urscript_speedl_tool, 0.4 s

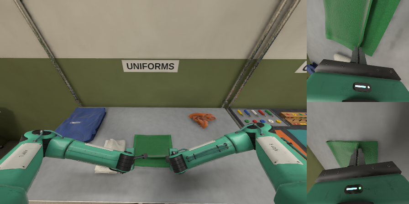R 118 720 285, 0 88 47, 1 47 -88, 4. L -135 719 288, 0 89 46, 1 46 -89, 3. Base. Head 0 40. Camera 1559, 0 64 76, 100 0 0

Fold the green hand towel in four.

speedl(in_tool([0.002, 0.019, -0.001, 0.00, 0.00, 0.00]), a=5) # right
rq_move(241) # right
speedl(in_tool([0.000, 0.018, 0.000, 0.00, 0.00, 0.00]), a=5) # left
rq_move(255) # left
set_base([0.000, 0.000, 0.000])
set_head([0.00, 0.00])
